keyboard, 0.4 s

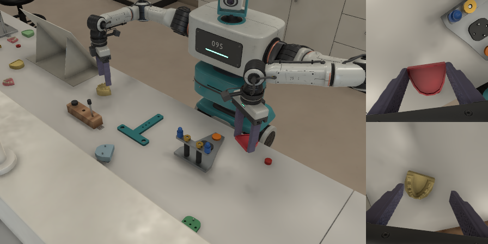R -345 878 1414, 1 100 -1, 47 -1 -88, 90. L 208 795 898, 0 100 0, -42 0 91, 71. Base. Camera 966, 1 62 78, 100 -1 0

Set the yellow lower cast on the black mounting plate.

R> a9 f21 w14 e8 L> x3
